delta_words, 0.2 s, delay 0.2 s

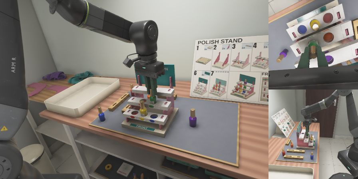R 26 282 579, 0 100 0, -66 0 75, 15. Base. Camera 436, -7 41 91, 99 16 0

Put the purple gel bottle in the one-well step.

R up 6 open 12 B500500500
